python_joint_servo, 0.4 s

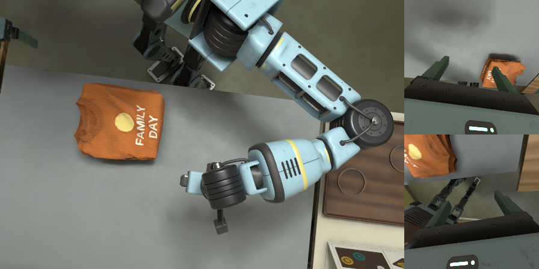R joints 93 42 -69 115 -81 97 33, 384 -141 1047, -18 20 -96, 62 -74 -26, 100. L joints 124 101 -99 129 -83 92 66, 301 441 1051, 8 -12 -99, 60 -79 14, 99. Torso joints 480. Base. Camera 304 425 2002, -8 -8 -99, -69 72 0
right.servo_j([1.617, 0.732, -1.201, 2.013, -1.408, 1.697, 0.584])
right.gripper.move(0.100)
left.servo_j([2.172, 1.761, -1.729, 2.252, -1.455, 1.599, 1.158])
left.gripper.move(0.099)
torso.move(0.480)
base.move(0.000, 0.000, 0.000)

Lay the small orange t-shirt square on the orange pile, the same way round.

finish()
